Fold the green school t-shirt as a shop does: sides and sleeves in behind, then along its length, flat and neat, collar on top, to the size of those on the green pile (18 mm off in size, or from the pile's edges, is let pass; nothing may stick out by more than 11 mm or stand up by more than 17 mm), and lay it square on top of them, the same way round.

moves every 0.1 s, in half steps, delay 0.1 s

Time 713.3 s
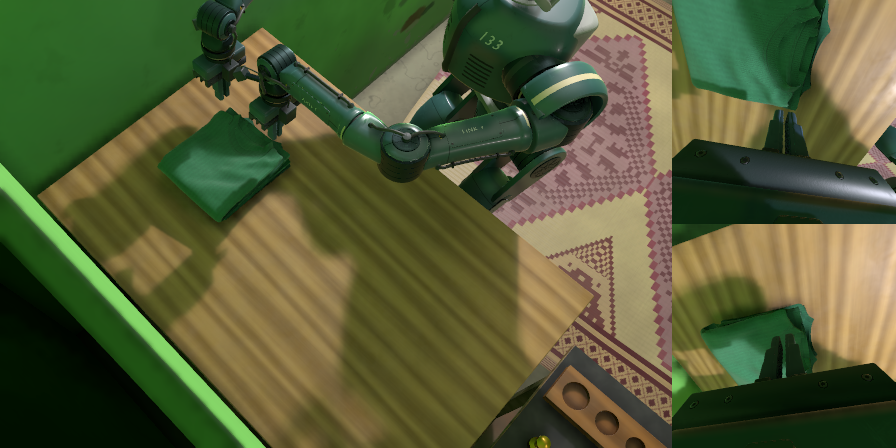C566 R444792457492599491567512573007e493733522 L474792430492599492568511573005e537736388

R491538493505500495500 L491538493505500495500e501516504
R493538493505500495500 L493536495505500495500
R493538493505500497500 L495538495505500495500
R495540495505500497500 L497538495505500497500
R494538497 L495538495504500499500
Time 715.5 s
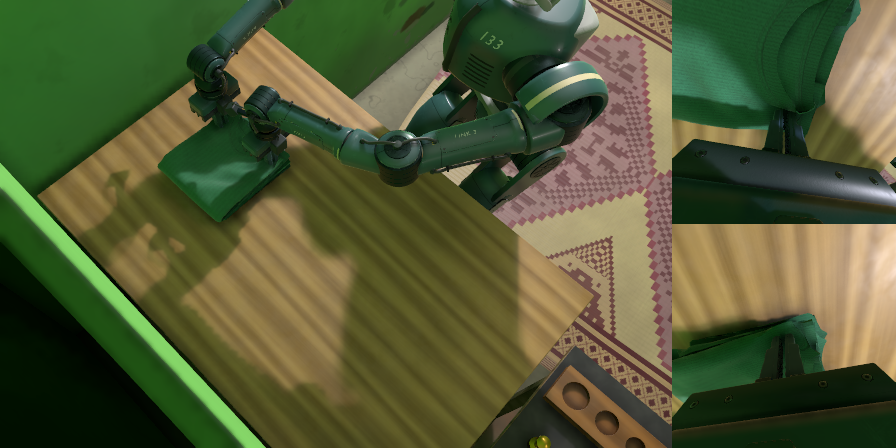C566 R441813454500600500568500574006e494745506 L471813427500600500568500573005e536748392

R505502507 L503502505
R505502507 L505502505
R507502507500500500497 L505502505
R507502507 L505502505
R505502507500500500505 L505502505
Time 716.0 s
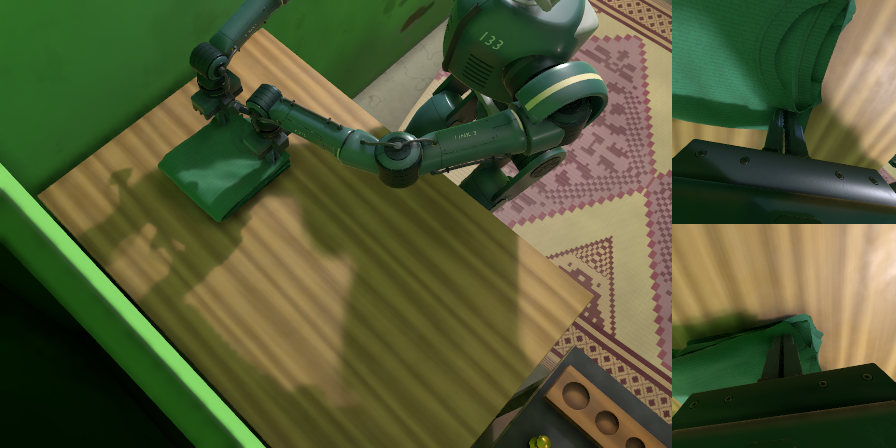C566 R443813455500600500568500574000e493744509 L472813428500600500568500573005e536748392

R505502507 L503502505
hold
L502502502
hold
hold
hold
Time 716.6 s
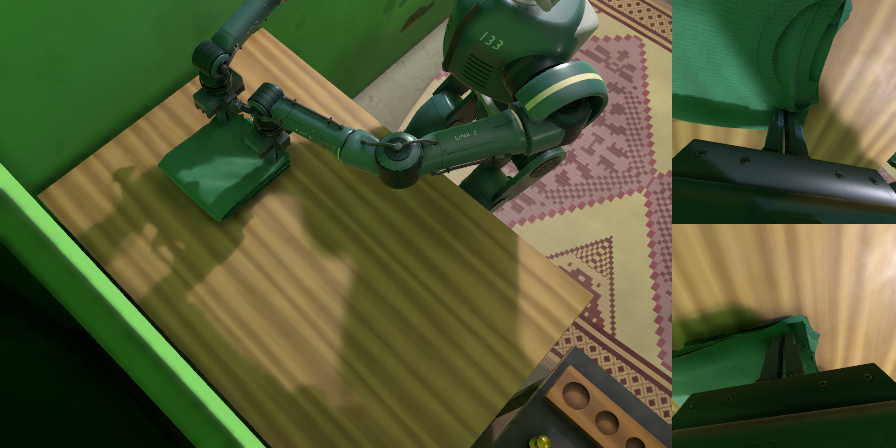C566 R443814456500600499568500574006e493744511 L473813429500600500568500573005e537748391

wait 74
R502502502 L502500502
R503502505 L503500505
R505500507 L505502505
R505500507 L505502505
R505502505 L503502505
R505502505 L503500505
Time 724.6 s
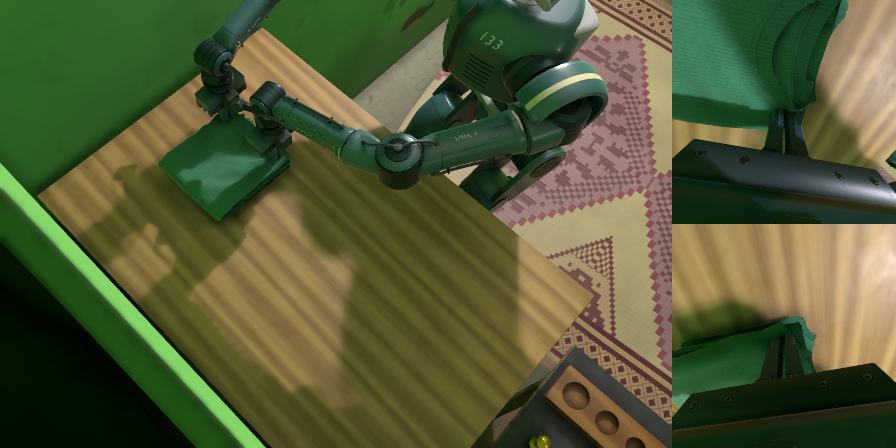C566 R444813457500600499568500574006e493744513 L474813430500600500568500573005e537748391

R505500507 L505500507
R505500507 L505502505
R505500505 L505502505
R505500505 L503502505
hold
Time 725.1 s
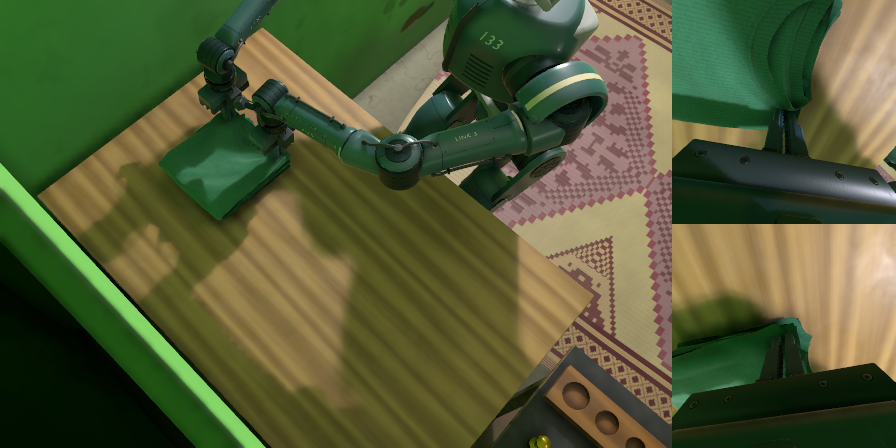C566 R446813458500600500568500574006e493743516 L475813431500600500568500573005e537748391

hold
hold
hold
R500490500 L500490500e501488496
R500478500 L500478500e499480496
R498470500 L500470498
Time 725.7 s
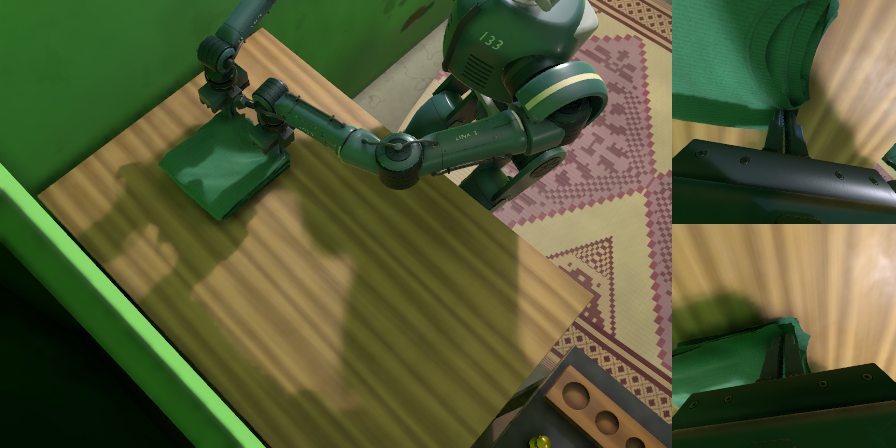C566 R446812459500600500568500574006e493743516 L475812432500600500568500573005e537748391

R498466498 L500466498
R499464496500500502500 L496464497500500502500
R499462496497500504506 L497462495497500504506
R495462495495500503500 L495462493495500505500
R491462491495500505517 L491462491493500505512
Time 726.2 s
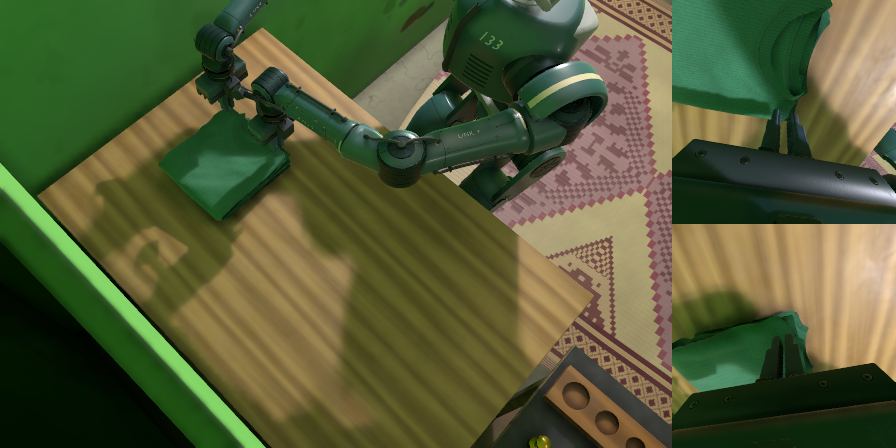C566 R446803458498600498568502574010e493739518 L475803431499600499568502573011e537743389

R488462486495500507500 L488462486493500505500
R486464484493500507513 L486462484493500507513
R483464481493500505500 L485464481493500507500
R481466481493500505513 L483468481493500505513
R483470479493500507500 L481470479493500507500
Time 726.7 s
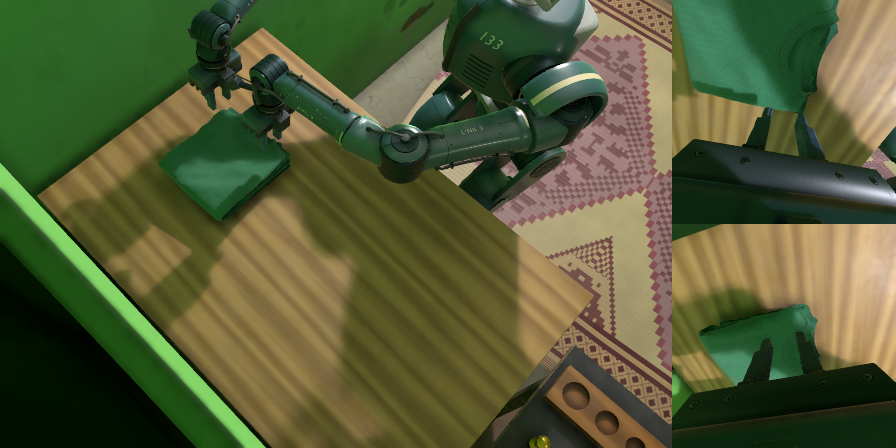C566 R442793454493600493567510573038e493735517 L472793427493599493568510573037e537737388

R483474481493500507513 L481474479493500507513
R481476481493500507500 L481476479493500507500
R479478479493500507513 L481480479493500507513
R479482477493500507500 L481484479493500507500
R479486477493500507500 L479484477493500507500
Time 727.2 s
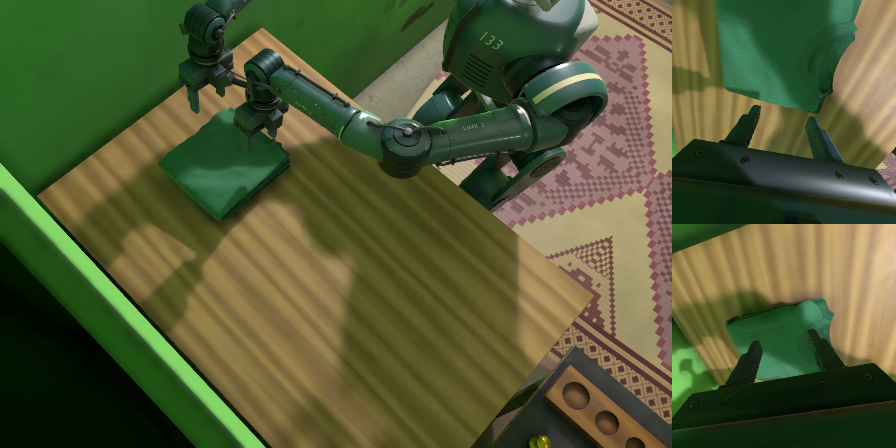C566 R437786449487598487567519572066e493732514 L467787421487598486567519572066e537733388

R479488479493500507500 L479486479495500507500
R481490481493500507500 L481490481495500507500e500486502
R485492481495500505500 L483492481495500505500
R486494486495500503500 L486494484495500503500
R491496491497500504500
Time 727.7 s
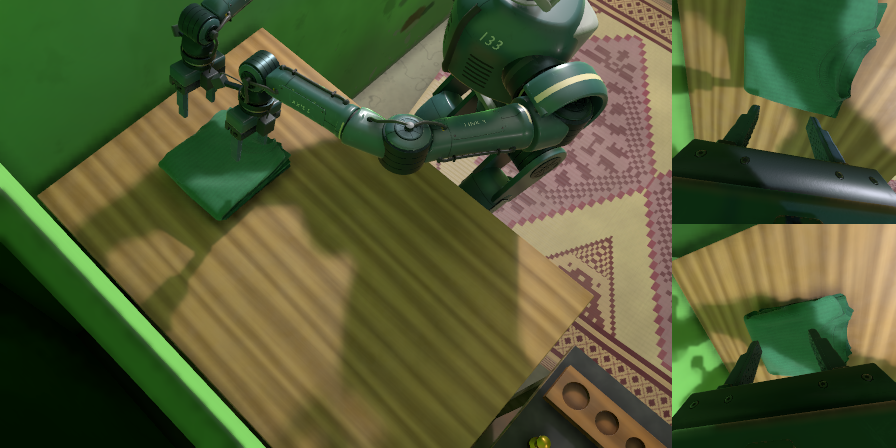C566 R432784444482596481565526571066e493732510 L462783416482597481566526571066e537730389

R496500497 L496500497498500502500
hold
hold
B500500501
B502498509
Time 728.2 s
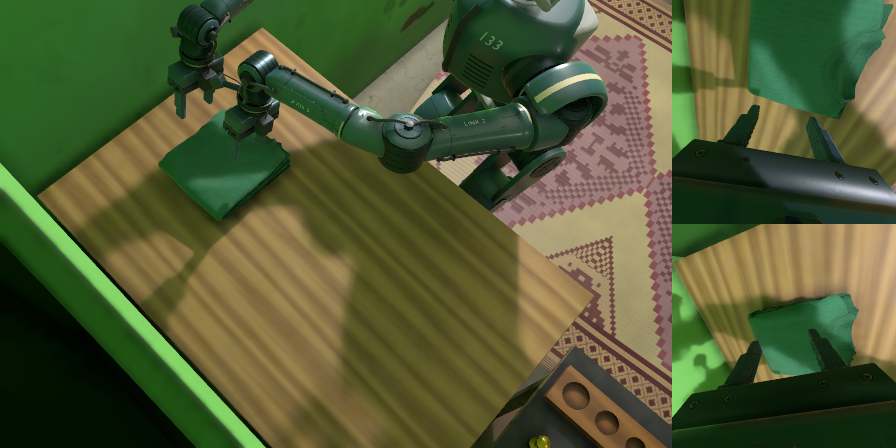C566 R431783443480596480565528571066e493732509 L461783415481596480565528570066e536730389

B505494524
B508489541
B511485556
B514483565
B515482570
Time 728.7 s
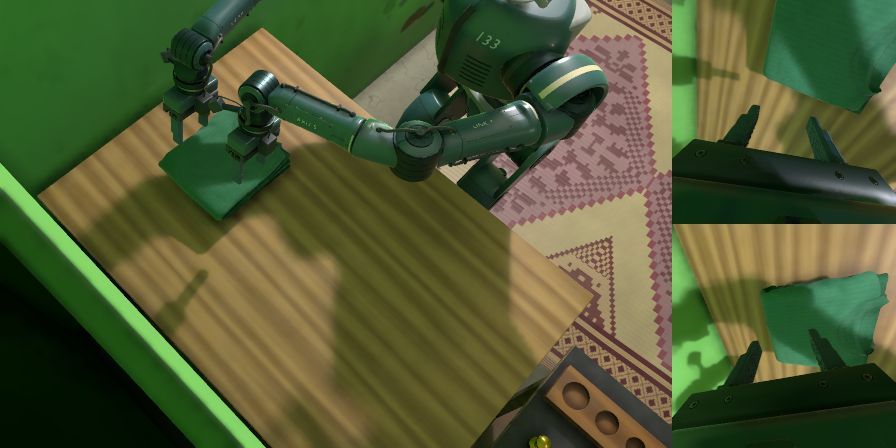C566 R431783424483596478555528579066e485732500 L464783400483596478555528578066e541730385

B514482568
B513484561
B510487549
B507491534
B503496518
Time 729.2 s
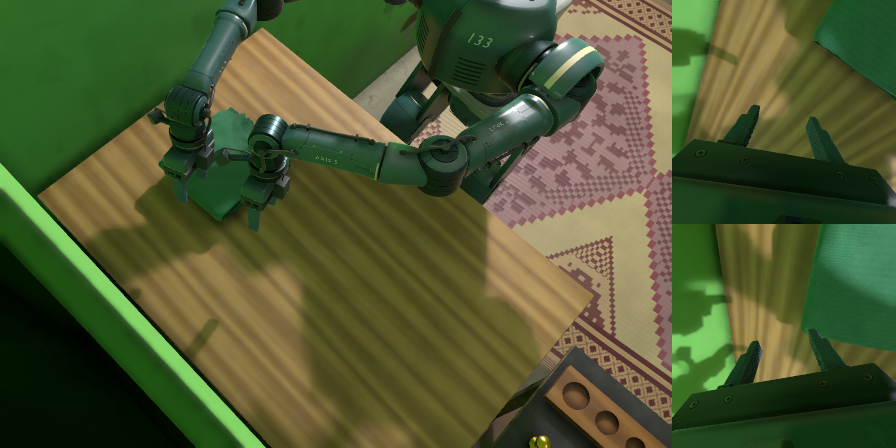C566 R435784392489596475537527589066e471732477 L472784376489596475537528589066e552730378

hold
hold
R500500500
L500500500
hold
